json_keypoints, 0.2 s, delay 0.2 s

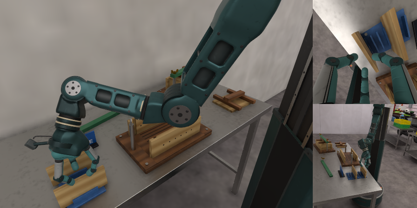R 507 50 119, 0 0 -100, -32 -95 0, 41, tips 0 -29 153, 25 15 152, -25 14 153. Base. Camera 247 418 573, 7 -86 -51, -100 -8 -2
{"arm": {"points": [507.3, 49.8, 239.0, 516.9, 78.7, 119.0, 497.6, 20.9, 119.0], "thumb": [0.0, -28.7, 152.8], "index": [25.3, 14.6, 152.4], "middle": [-24.7, 14.3, 152.6]}, "base": [0.0, 0.0, 0.000]}

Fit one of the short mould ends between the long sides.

{"arm": {"points": [507.4, 49.4, 235.0, 516.8, 78.0, 114.9, 497.8, 20.2, 115.0], "thumb": [0.0, -29.3, 152.8], "index": [25.4, 14.1, 152.4], "middle": [-25.0, 14.3, 152.9]}, "base": [-0.2, 0.0, 0.000]}
